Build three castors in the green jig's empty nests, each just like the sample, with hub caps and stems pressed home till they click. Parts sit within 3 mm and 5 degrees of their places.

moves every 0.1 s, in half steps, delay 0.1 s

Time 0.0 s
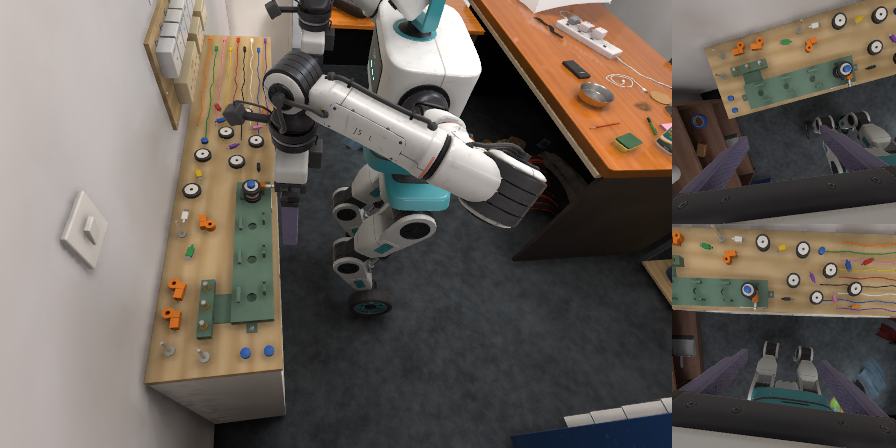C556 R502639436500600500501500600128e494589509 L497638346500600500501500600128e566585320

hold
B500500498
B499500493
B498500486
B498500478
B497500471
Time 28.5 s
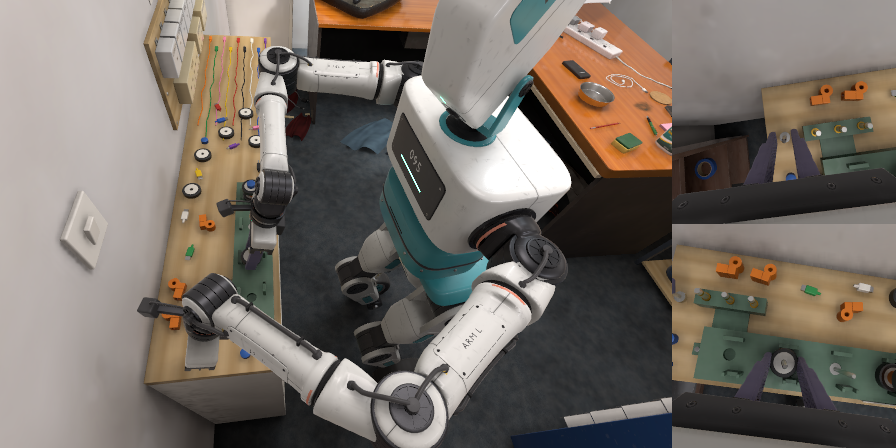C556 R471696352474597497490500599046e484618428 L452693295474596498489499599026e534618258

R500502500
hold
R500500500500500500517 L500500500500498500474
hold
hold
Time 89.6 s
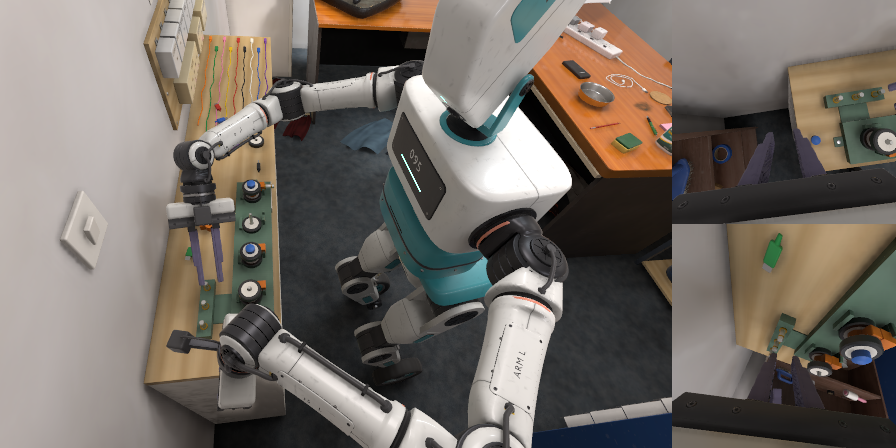C556 R452684330512567427596511526027e489644438 L470681279474597497490500599035e553613243

R482518501483522481500
R492512500492510492500
R498504500498504498500
R500500500
hold
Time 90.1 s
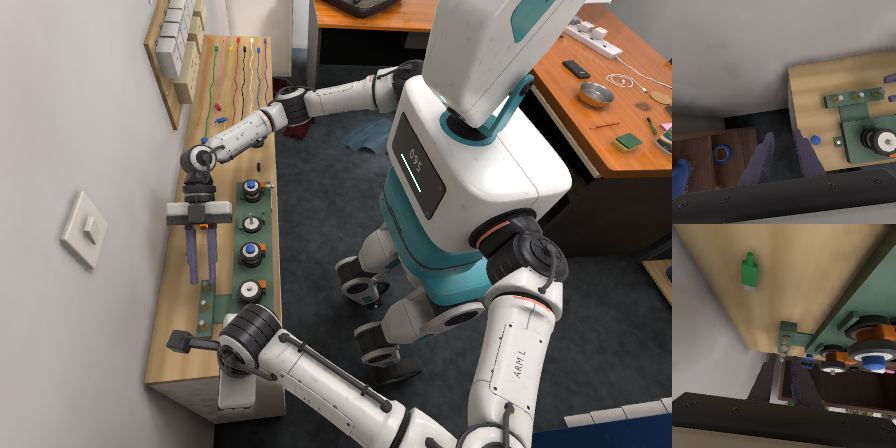C556 R449687330509557418599500510027e492651442 L470681279474597497490500599035e552613243

R500502500
R500510500
R498518498
R498528498
R500532500
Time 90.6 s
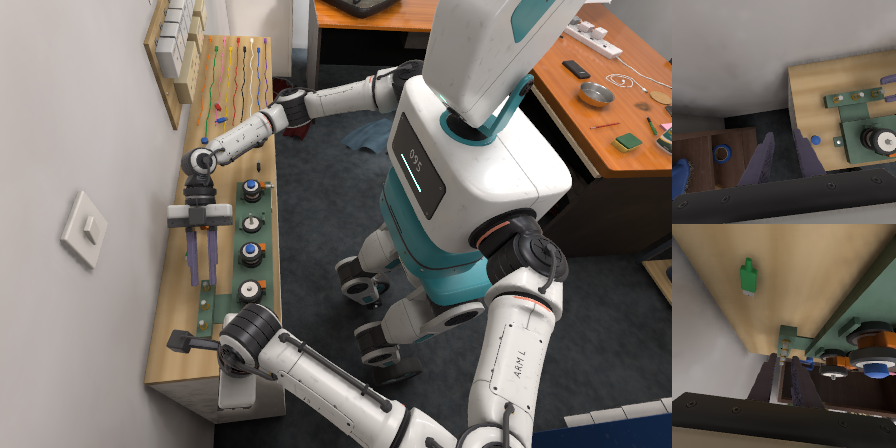C556 R449689330509557419599500511027e493652441 L470681279474597497490500599035e552613243

R500524502
R500512500
hold
hold
R500500500500500500473
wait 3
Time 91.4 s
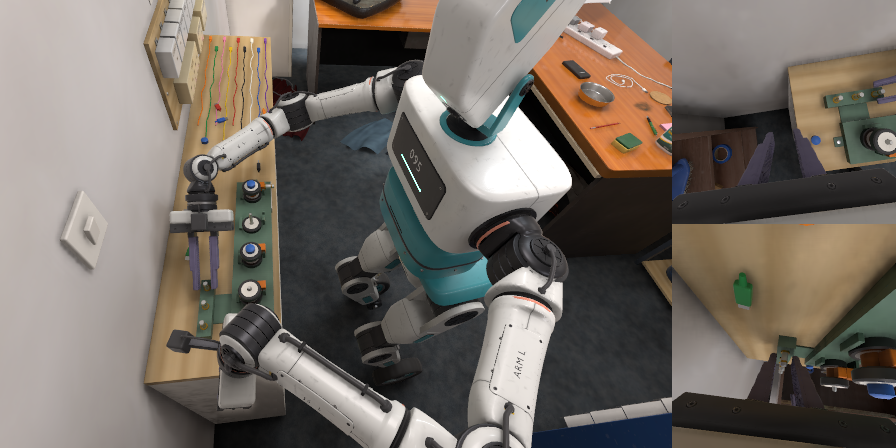C556 R449694330508557418599500511027e494654441 L470681279474597497490500599035e552613243

hold
hold
hold
hold
R500476500
R502448502
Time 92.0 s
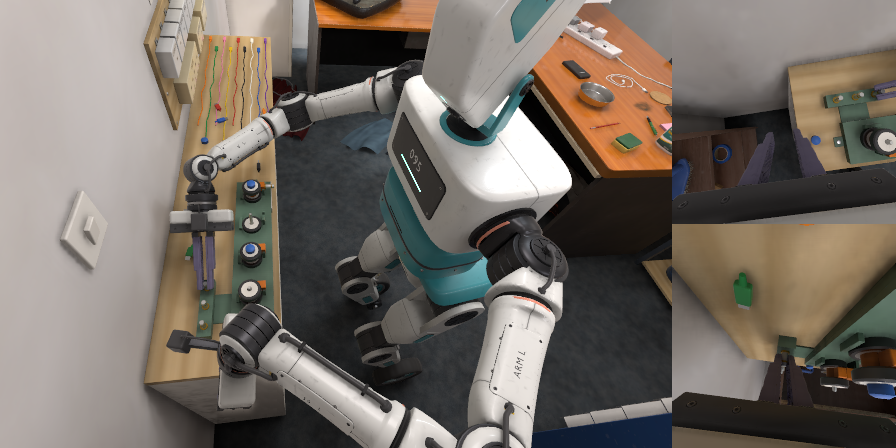C556 R449694330508557419599500511010e494654441 L470681279474597497490500599035e552613243

R510420504
R524410507502498500500
R541428512510486504500
R557460519522474509500
R575488526535460514500
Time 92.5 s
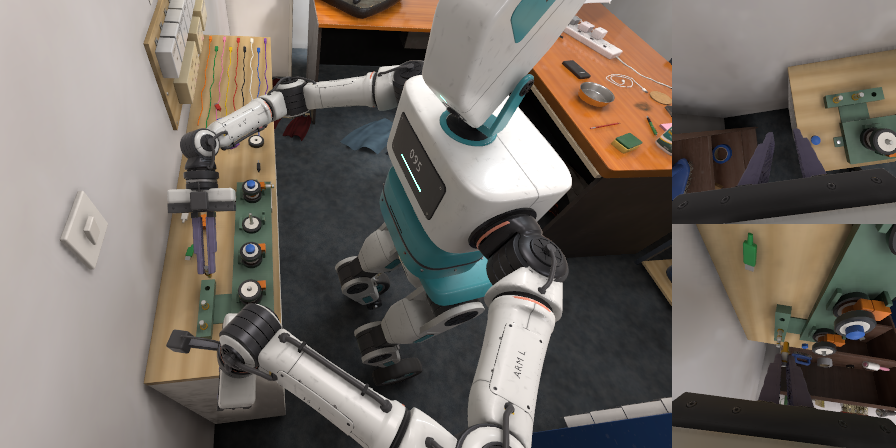C556 R454675332510560421599502514010e491645445 L470681279474597497490500599035e552613243

R588506534545450518500
R602516541549446520500
R610522545551446521500
R610524545549446520500
R600522545549446522500
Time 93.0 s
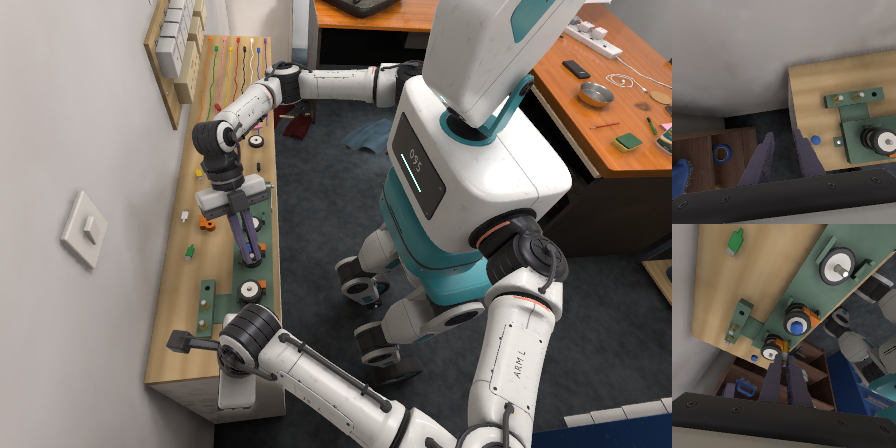C556 R478677341524588459583503556010e486632439 L470681279474597497490500599035e552613243

R574520542545448526500
R546518538538448534500
R524518533530446542500
R511516529524446547500
R503514524520446549500e504454460
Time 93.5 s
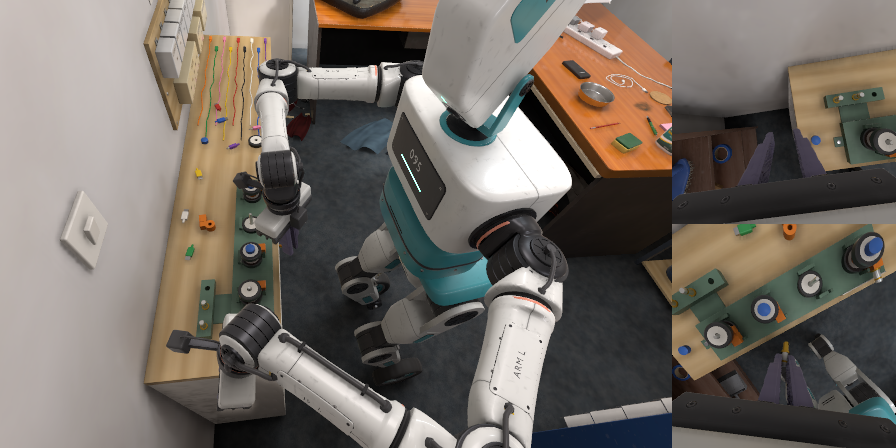C556 R496682352503600504547495588010e484622424 L470681279474597497490500599035e552613244

R499512520520446549500e506440460
R495510518520446549500e510450452
R491512516520450547500e517442447
R485522513516460537500e516454455
R478532509511470527500e509488470
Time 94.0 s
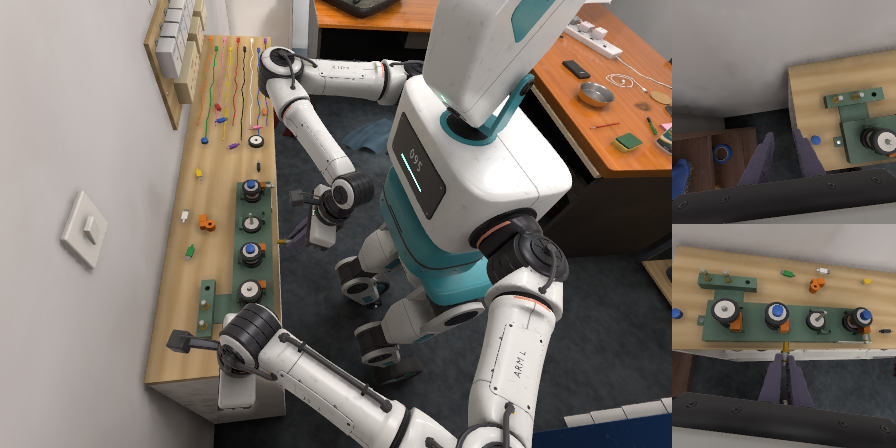C556 R495686358453588511501489599010e487608411 L470681279474597497490500599035e552613243

R474538503505484514500
R476538499
R484524497
hold
hold
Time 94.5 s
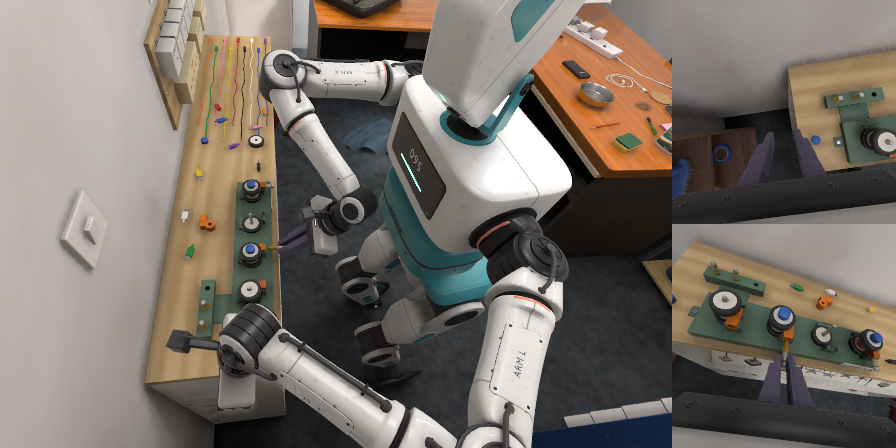C556 R489694358441580508489483598010e488609408 L470681279474597497490500599035e552612243

hold
R498500500
R496500500
R490500500
R484498499
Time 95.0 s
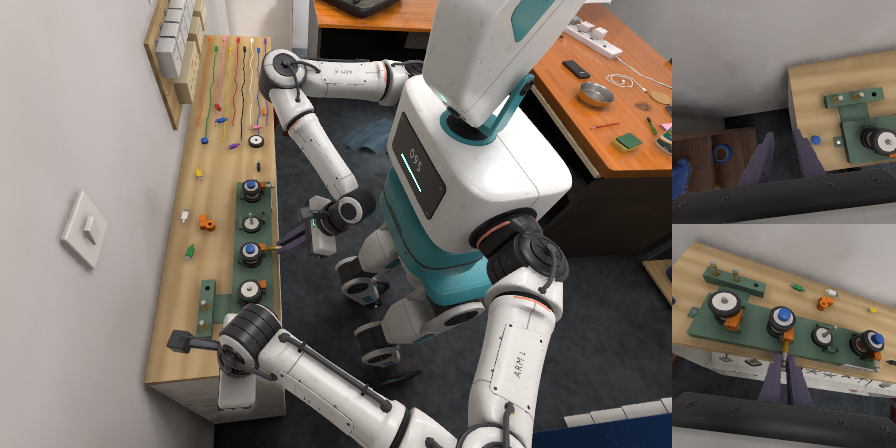C556 R488694358441581508489483598010e487609408 L470681279474597497490500599035e552612243

R478498499
R476500499
R474504499
R474506497
R478508497
